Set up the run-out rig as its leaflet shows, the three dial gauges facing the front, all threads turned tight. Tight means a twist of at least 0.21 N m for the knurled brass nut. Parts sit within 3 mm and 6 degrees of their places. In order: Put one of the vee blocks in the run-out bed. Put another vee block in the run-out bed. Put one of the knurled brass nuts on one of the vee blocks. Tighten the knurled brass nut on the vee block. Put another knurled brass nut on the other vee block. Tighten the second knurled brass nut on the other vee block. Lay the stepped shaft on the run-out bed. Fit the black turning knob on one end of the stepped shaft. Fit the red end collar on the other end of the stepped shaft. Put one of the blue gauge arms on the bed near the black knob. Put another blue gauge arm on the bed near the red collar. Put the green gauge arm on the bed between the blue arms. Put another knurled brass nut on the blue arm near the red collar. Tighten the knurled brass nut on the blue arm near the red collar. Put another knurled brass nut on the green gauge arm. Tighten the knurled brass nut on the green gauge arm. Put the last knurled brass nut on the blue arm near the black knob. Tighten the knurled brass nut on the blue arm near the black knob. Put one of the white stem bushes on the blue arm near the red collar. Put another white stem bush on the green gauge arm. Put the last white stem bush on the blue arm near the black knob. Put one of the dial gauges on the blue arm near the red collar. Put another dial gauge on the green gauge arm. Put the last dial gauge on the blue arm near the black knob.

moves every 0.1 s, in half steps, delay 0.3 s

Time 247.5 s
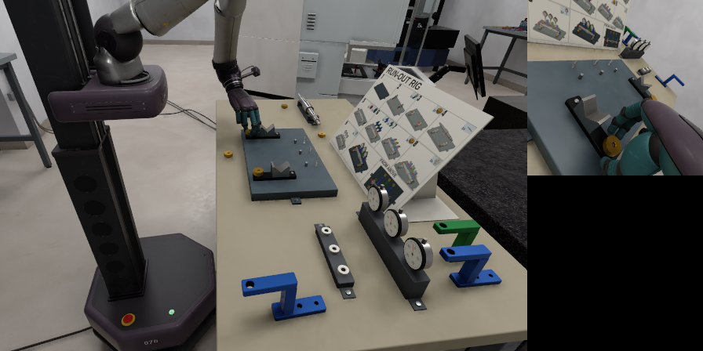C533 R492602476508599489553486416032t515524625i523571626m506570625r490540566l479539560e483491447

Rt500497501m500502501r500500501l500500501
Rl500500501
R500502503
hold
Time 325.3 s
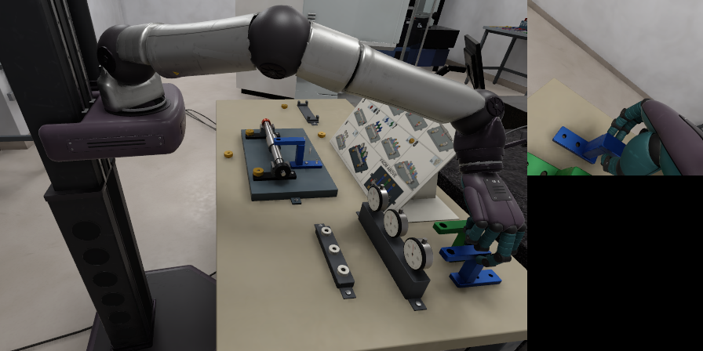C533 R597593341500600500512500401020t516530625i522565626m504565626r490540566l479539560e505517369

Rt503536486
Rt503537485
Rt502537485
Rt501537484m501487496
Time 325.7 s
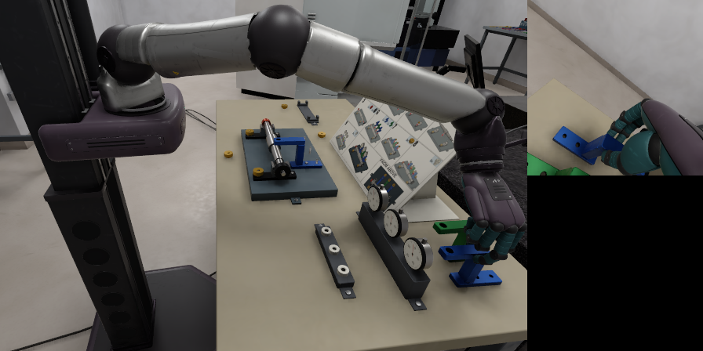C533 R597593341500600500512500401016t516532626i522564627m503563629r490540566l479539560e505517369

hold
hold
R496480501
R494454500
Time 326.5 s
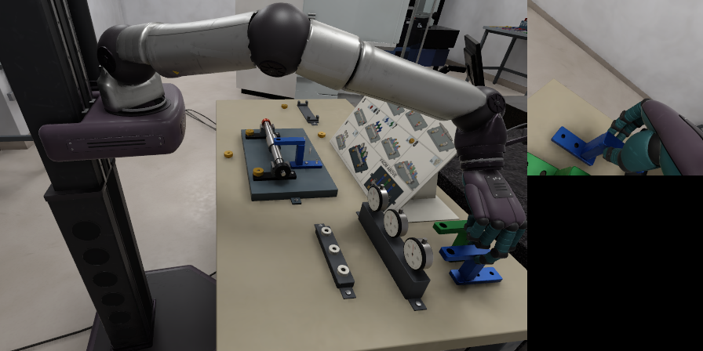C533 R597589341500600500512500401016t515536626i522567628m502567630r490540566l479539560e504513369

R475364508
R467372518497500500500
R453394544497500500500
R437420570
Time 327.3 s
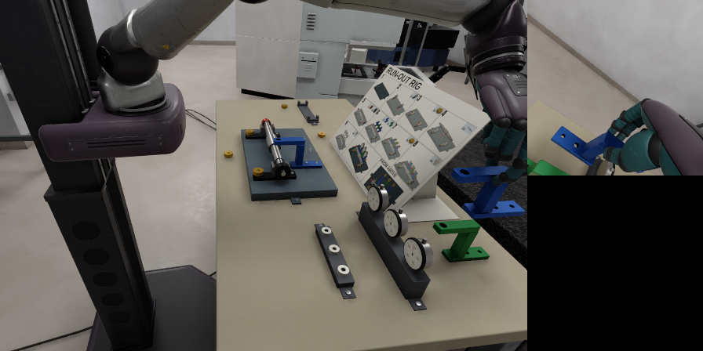C533 R587551348501600497512497401016t515537626i522568628m502567630r490540566l479539560e491487368

R419478609
R419478609499500501500
R422482611
R423488613
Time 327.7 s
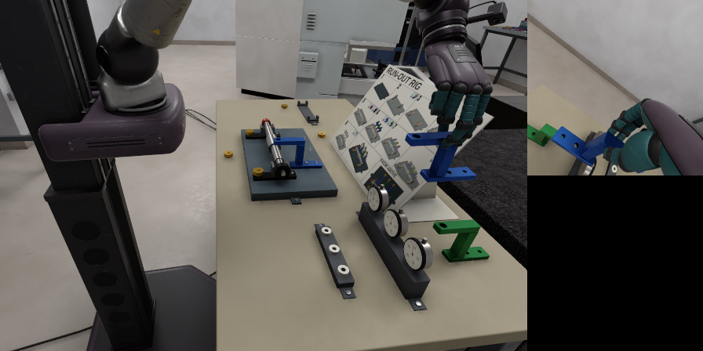C533 R575547364501600496513496401016t515537626i522568628m502567630r490540566l479539560e485478369

R432504616
R440518619500500500500
R449534621e527502535
R454542621499500501500e538512538
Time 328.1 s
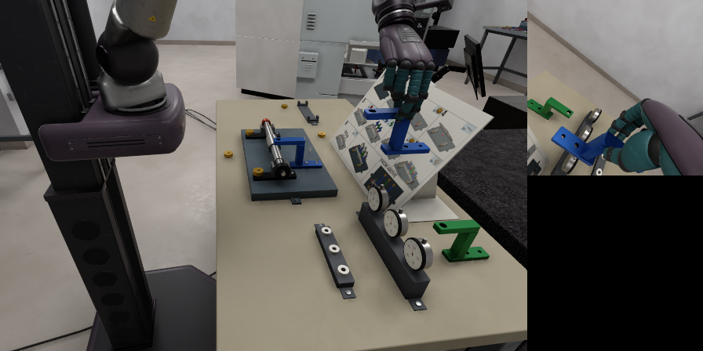C533 R562544382501600496513495401016t515537626i522568628m502567630r490540566l479539560e479470374

R456546620497500500500e548518543
R457546619
R457546619497500500500
R457548619
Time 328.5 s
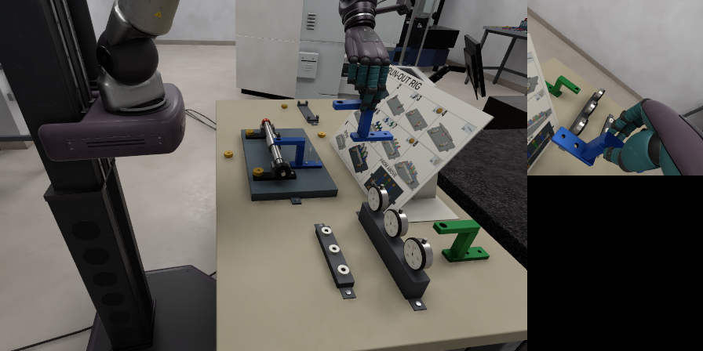C533 R553548402501600495513495401016t515537626i522568628m502567630r490540566l479539560e481468381

R456546617497500500500
R451544616
R444540614
R436538611e526516586
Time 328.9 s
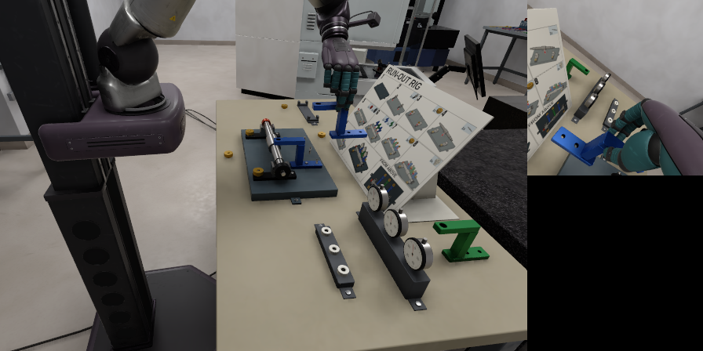C533 R545558425501600493513493401016t515537626i522568628m502567630r490540566l479539560e492473393

R430534609500500500500e519512591
R426532607
R425530606499500501500
R429532601e507518598
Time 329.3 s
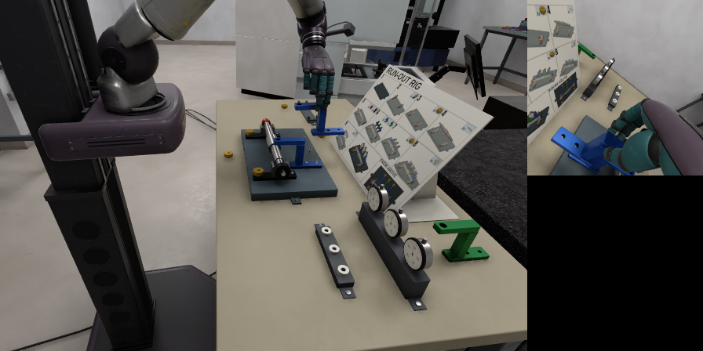C533 R538564442501600492513492401016t515537626i522568628m502567630r490540566l479539560e497476402

R443540579e504518586
R460546554500500500500
R479536524
hold
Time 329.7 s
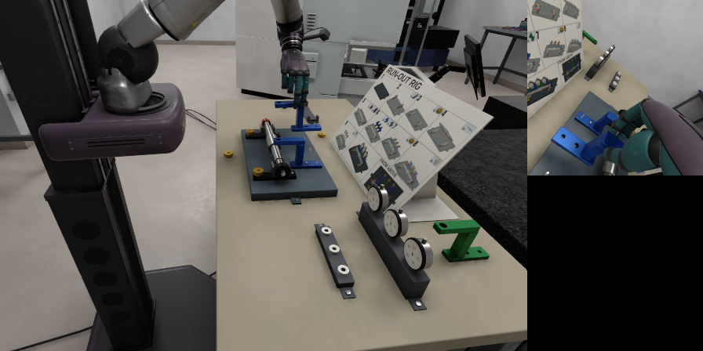C533 R525570461501600491513491401016t515537626i522568628m502567630r490540566l479539560e499479418

hold
hold
hold
hold
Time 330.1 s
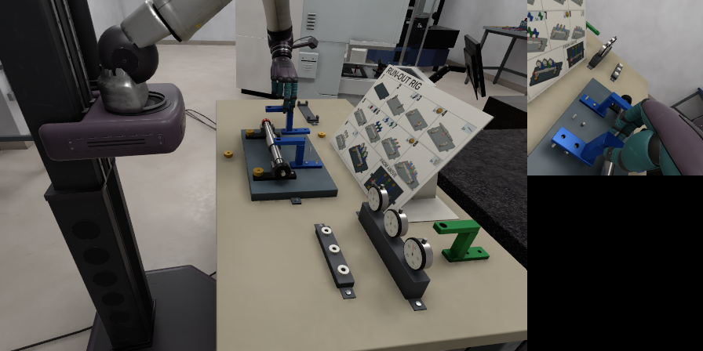C533 R520577468501600490513490401016t515537626i522568628m502567630r490540566l479539560e500482426

R500498497
R500498494
hold
hold
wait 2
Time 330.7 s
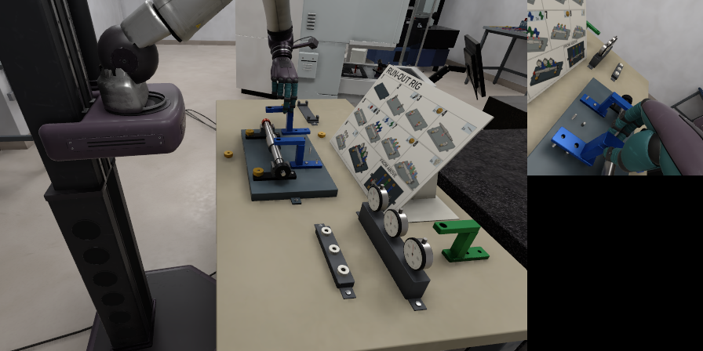C533 R521577468501600491513491401016t515537626i522568628m502567630r490540566l479539560e500482426

R500500500500498500500
R501504501499498501500
R501508501499496501500
R501510501497496503500
R501510501
R501512501500496503500
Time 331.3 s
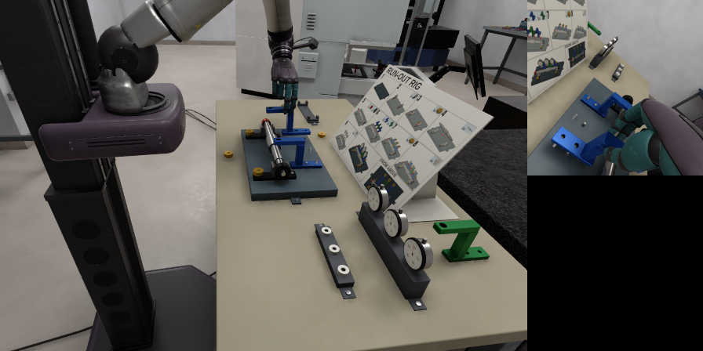C533 R521578468501600490514490401016t515537626i522568628m502567630r490540566l479539560e500482426

R500512500
R499512499
R497512497500500500500
R499512499
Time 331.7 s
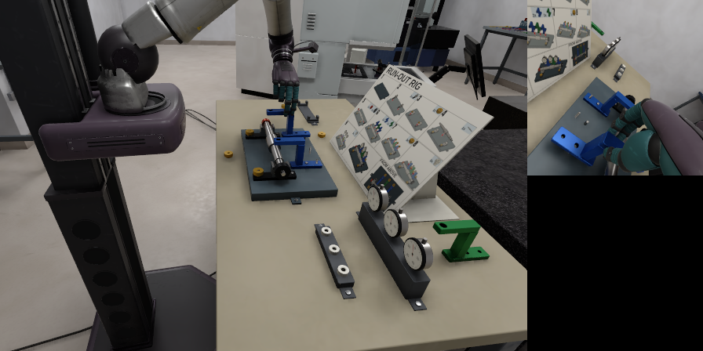C533 R521580469499599489516490402016t515537626i522568628m502567630r490540566l479539560e501484428

R499512499
R500512497
R500512497
R500512497
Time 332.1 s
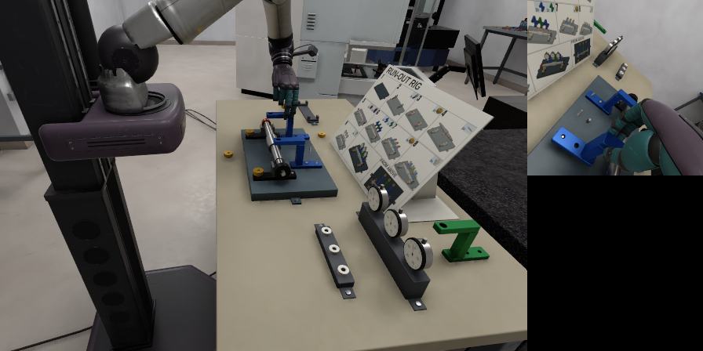C533 R521583469499599489516490402016t515537626i522568628m502567630r490540566l479539560e503486429

R499512499
R499512499
hold
R500504497
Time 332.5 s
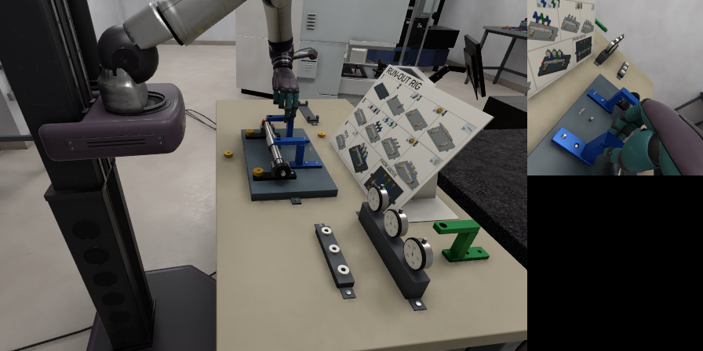C533 R522585469499599489516490402016t515537626i522568628m502567630r490540566l479539560e503487429

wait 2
Rt498505498i499487497m501489497
R499498499t499502499i500496499m500497499
R500480500t500499500i500502500m500501500
R501458499t501499500i500505500m499505500
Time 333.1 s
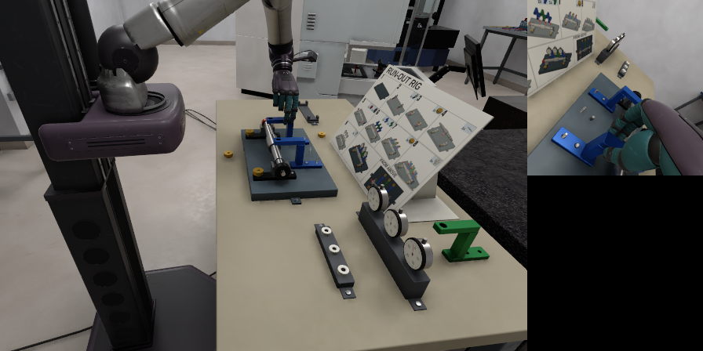C533 R522586469499599489516490402016t515537626i522568628m502567630r490540566l479539560e504488429

R514430480501500499500t501496499i499506499m500506499
R527420456503500497500t500488498i500508498m502508496
R548438424506502497500t500491499i502501499m503502497
R564466400507502496500i502497499m503498497
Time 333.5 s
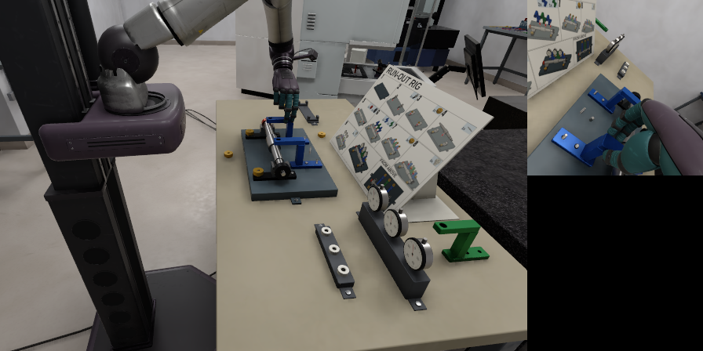C533 R522582469499599490516490402021t515533626i521570628m502569630r490540566l479539560e502485428

R575488386507502496500t500499500
R577496382507502496500i501496500m502497499
R577498382507502496500t500501500i501498500m501498499
R577498382507502496500e488494422
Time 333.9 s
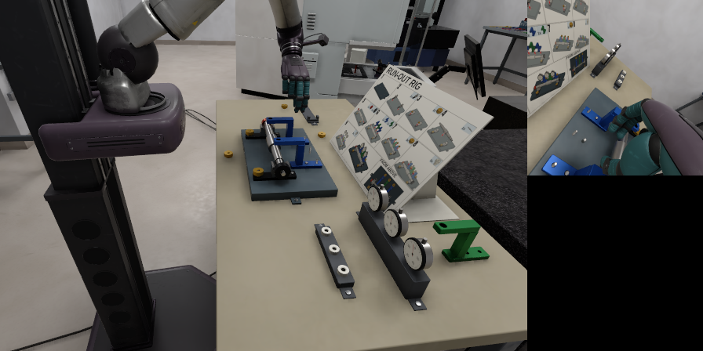C533 R531573457501600493515493401033t515524625i523572626m505572626r490540566l479539560e498477415

R577498382507502496500e490500425
R578498383506502494500
R577498382506502494500
R576498383506502494500
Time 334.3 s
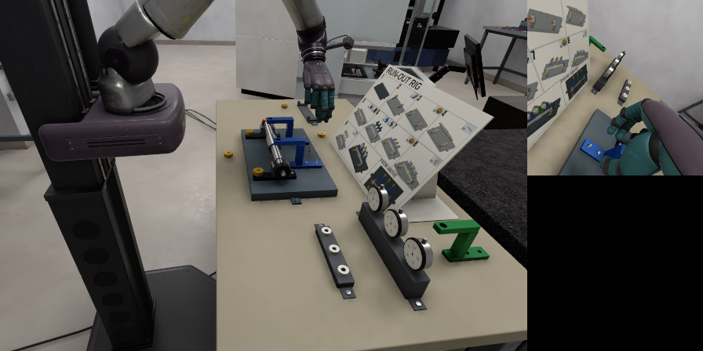C533 R542573439502600496514496401030t515524625i524569626m506569625r490540566l479539560e496475405

R577498382507502496500
R578498383507502496500
R578498383507502496500
R576498383506502494500
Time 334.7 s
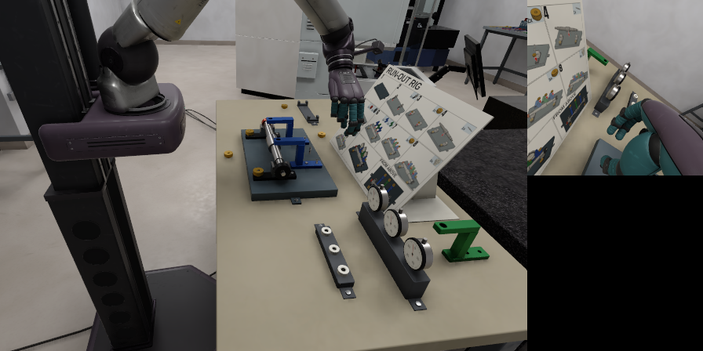C533 R556573420505600500513499401029t515525625i524569626m506569625r490540566l479539560e494476393

R576498383506502494500
R576498383506502494500
R576498383506502494500
R577498384506502494500
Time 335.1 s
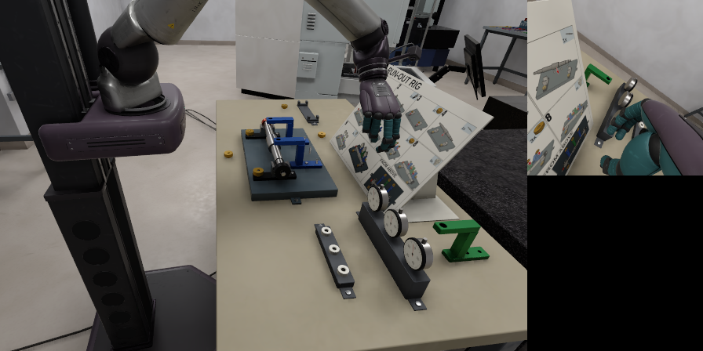C533 R570573400507600504512504401029t515525625i524569626m506569625r490540566l479539560e494479384

R577498384506502494500
R577500384506502494500
R574510387507504496500
R567524397506502494500
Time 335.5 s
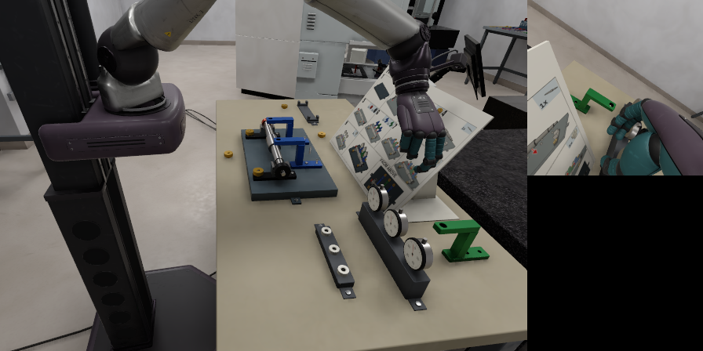C533 R583573381509599508511507401029t515525625i524569626m506569625r490540566l479539560e495485377

R548546427506502494500
R528558458
R511548483
hold
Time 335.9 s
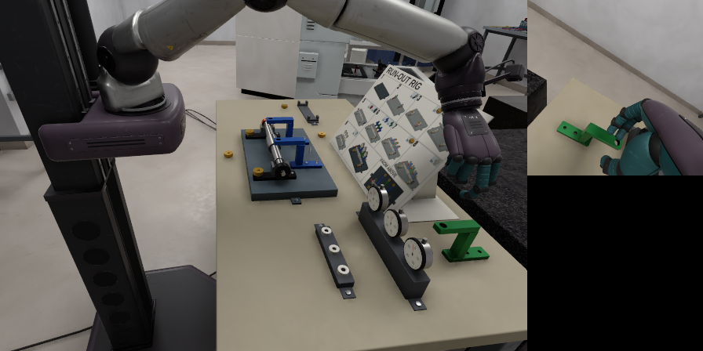C533 R598575359512599512509511401029t515525625i524569626m506569625r490540566l479539560e501500372

hold
hold
hold
hold
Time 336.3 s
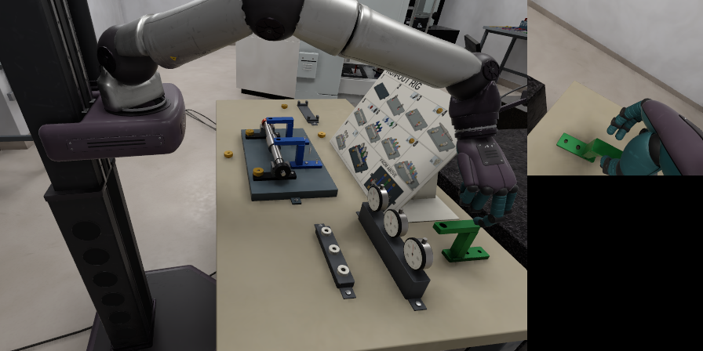C533 R600582355513598513509512401029t515525625i524569626m506569625r490540566l479539560e503504371

R497498506
hold
hold
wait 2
R494520500
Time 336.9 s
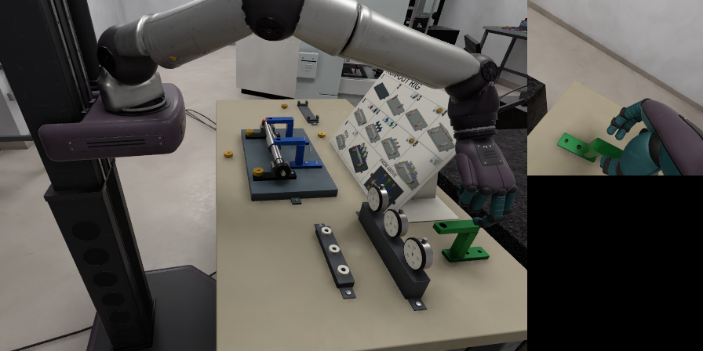C533 R600583356513598513509512401029t515525625i524569626m506569625r490540566l479539560e503504372

R492540500
R492554500
R494546500
R497528500
hold
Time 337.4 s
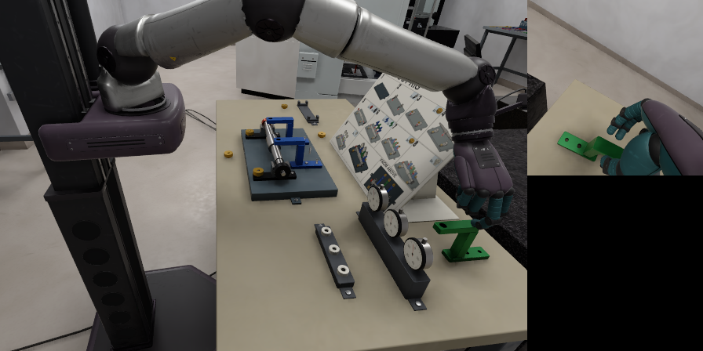C533 R600585356513598513509512401029t515525625i524569626m506569625r490540566l479539560e503505371

R499502501
hold
hold
Rt501508500i497493500m498493500
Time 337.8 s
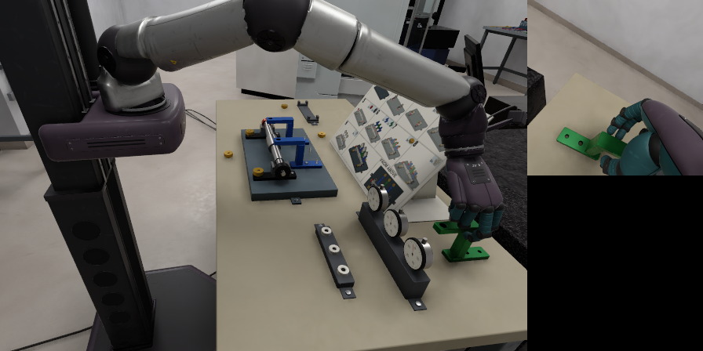C533 R600592356513598513509512401029t515525625i524569626m506569625r490540566l479539560e504508371

Rt502518498i498490499m498491501
Ri498489499m498491501
Rt502519497i499488498m499491501
Rt502527493m499491500
Rt502531490i499486496m499489499
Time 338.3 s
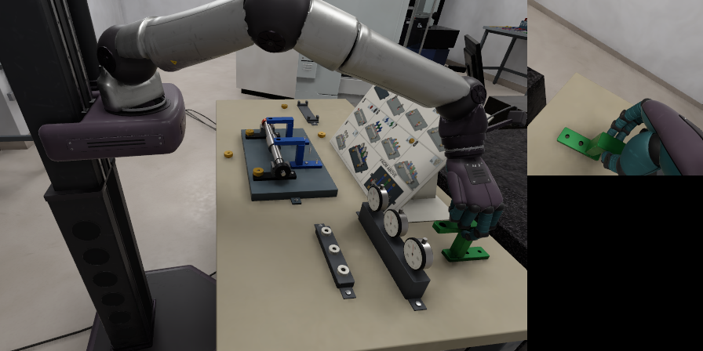C533 R600592356513598513509512401018t516531625i522564626m504565627r490540566l479539560e504508371

Rt502536487m500488498
Rt502537486m501487497
Rt501537485
hold
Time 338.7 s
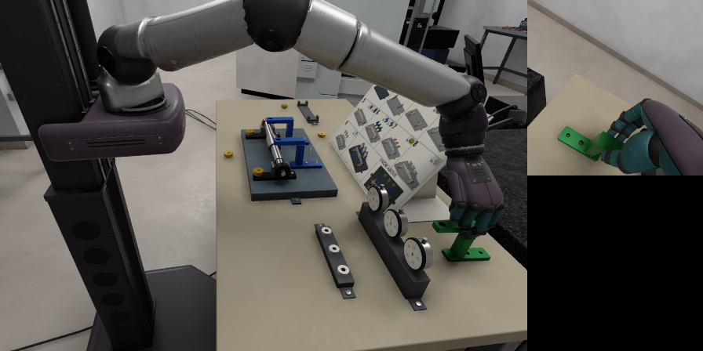C533 R600591356513598513509512401017t516534626i522565627m501565631r490540566l479539560e504508371

hold
R497480500
R497458500
R497436500
R496430501
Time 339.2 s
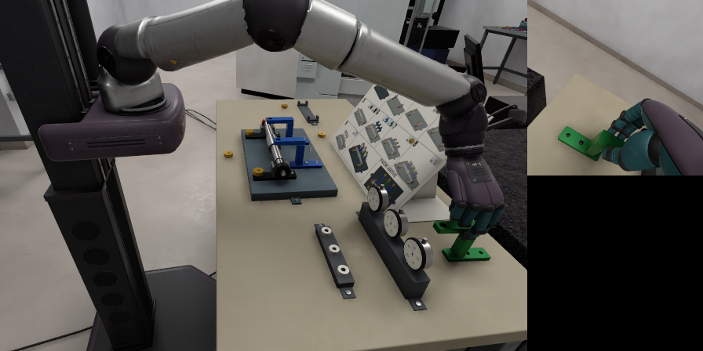C533 R600591356513598513509512401016t516536626i522567627m501567632r490540566l479539560e504508371

R497448503
hold
R499490501
hold
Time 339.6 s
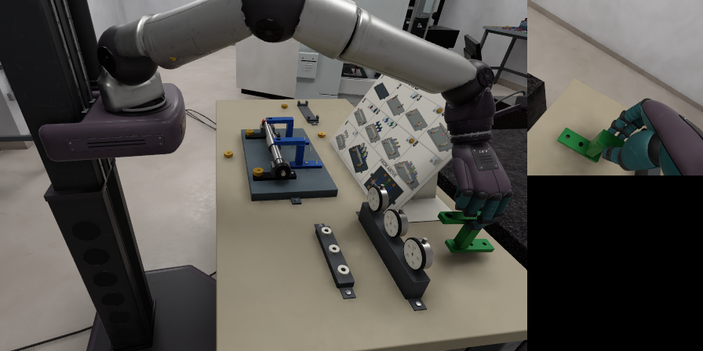C533 R600583356513598513509512401016t516536626i522567628m501567632r490540566l479539560e502504371

R497496500
hold
R497496500
R497496500
R497496500
hold
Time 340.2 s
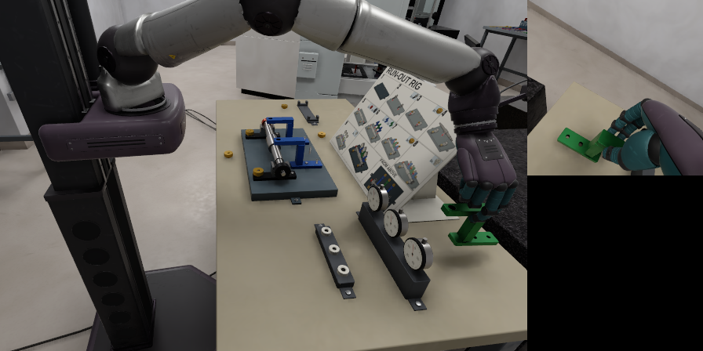C533 R600580356513598513509512401016t516536626i522567628m501567632r490540566l479539560e502502371

R497496500
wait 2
R496474501
R491448506
R482412518
R470390532
R462376544499498499500
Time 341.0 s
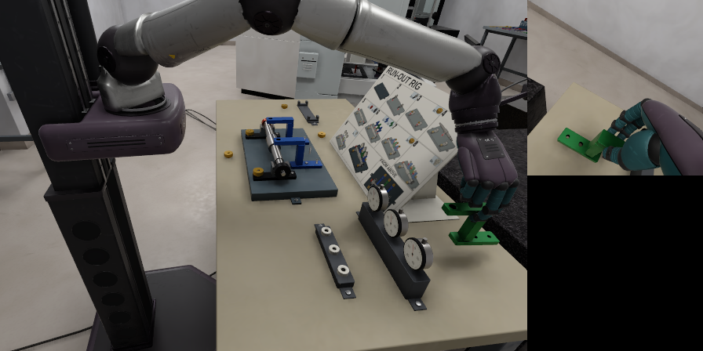C533 R600579356513598513509512401016t516536626i522567628m501567632r490540566l479539560e502502371

R453376549
R440384551
R425394549499498501500
R405408549497498500500
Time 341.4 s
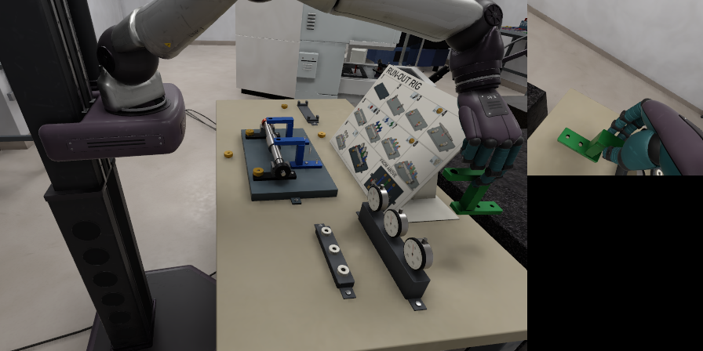C533 R595561361514598512510511401016t516537626i522568628m501567632r490540566l479539560e497492372

R394422552
R388442563
R392462576499498501500
R402484594
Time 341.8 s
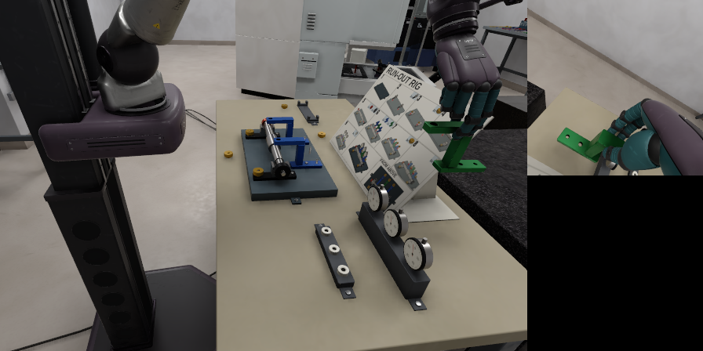C533 R580542370514598511511510401016t516537626i522568628m501567632r490540566l479539560e482473374

R413502608499498501500
R420514616500498500500
R424518620500498500500
R426520618499498499500
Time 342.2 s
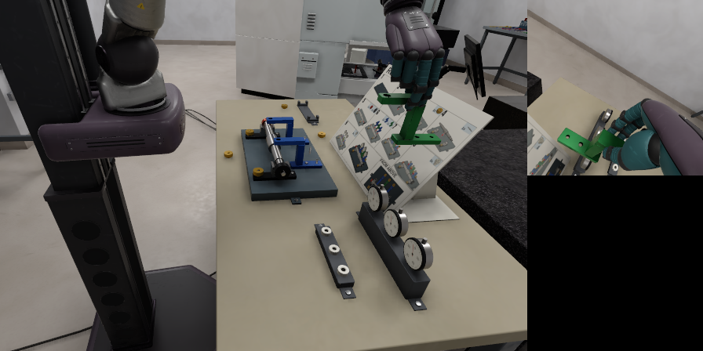C533 R563538385514598510512509401016t516537626i522568628m501567632r490540566l479539560e469462379

R426520618
R427520617
R426518616499498501500
R427518617e511496534
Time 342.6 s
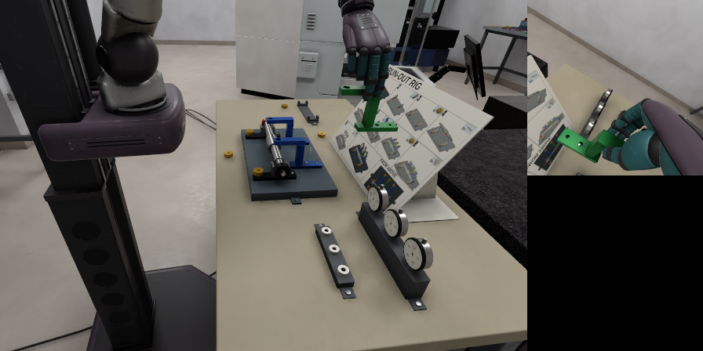C533 R551541405515598509513508401016t516537626i522568628m501567632r490540566l479539560e466457386

R426520616499498501500
R427528614500498500500
R429540610499498499500
R434564596
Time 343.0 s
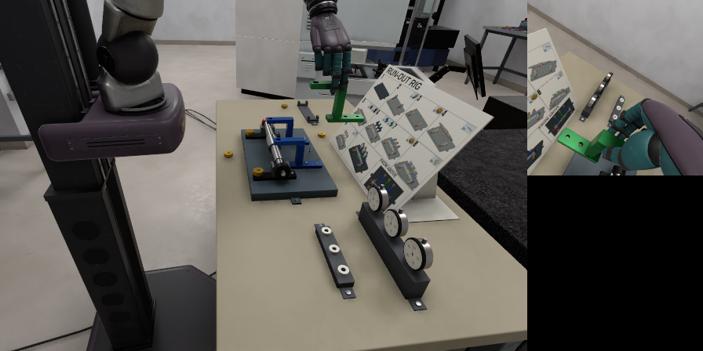C533 R539545425515599509513507401016t516537626i522568628m501567632r490540566l479539560e467455393

R443586579
R450606561500498500500
R456614549
R467606535500498500500
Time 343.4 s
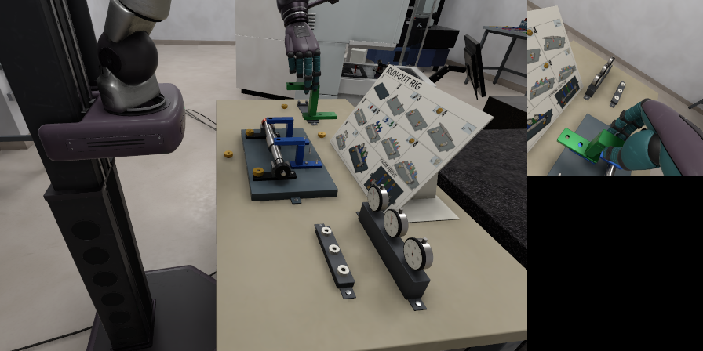C533 R528555442515599508514506401016t516537626i522568628m501567632r490540566l479539560e475458400

R477590523
R489556508
hold
hold
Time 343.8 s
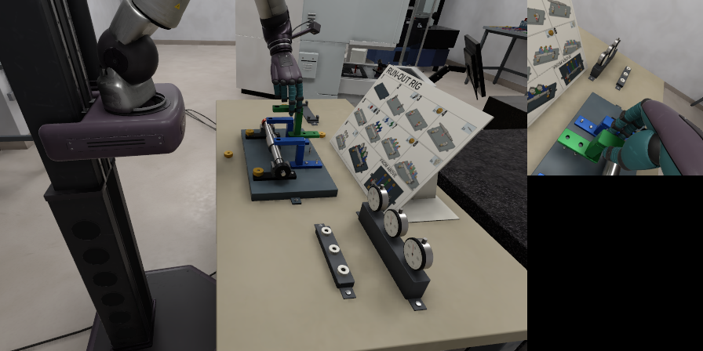C533 R522573449515599507515505401016t516537626i522568628m501567632r490540566l479539560e487466407

hold
hold
R499498499
hold
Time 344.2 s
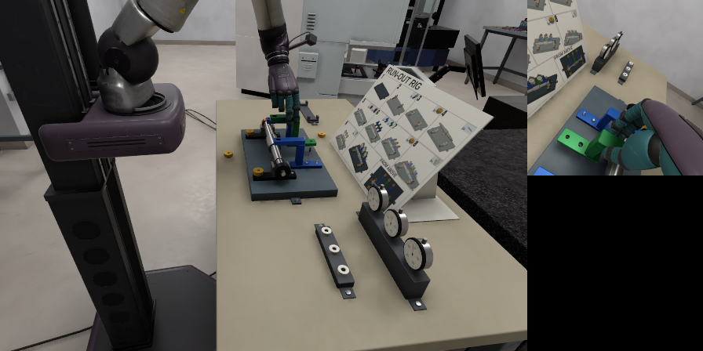C533 R522577450515599508515505401016t516537626i522568628m501567632r490540566l479539560e490468408

hold
R500500497
hold
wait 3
R497500497499500499500
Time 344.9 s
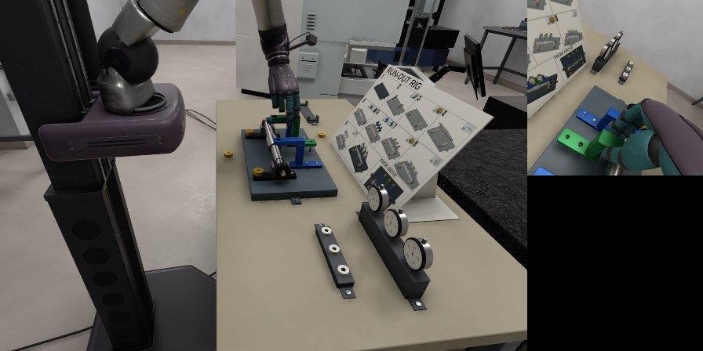C533 R522577450515599508515505401016t516537626i522568628m501567632r490540566l479539560e490468408

R496504496
R494508497496498499500
R494510497
R496512499
R499512499
R499512499
